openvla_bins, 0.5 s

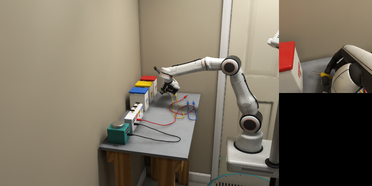R 187 0 2013, -32 67 67, 76 -24 61, 0, tips 25 58 154, 25 86 156, 9 63 89, -14 59 80, -31 59 72. Base. Camera 1624, -4 -93 -36

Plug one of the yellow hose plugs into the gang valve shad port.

113 142 98 120 62 105 1 128 130 127 128 126 127 128 128 128 128 129 127 128 128 128 128 128 128
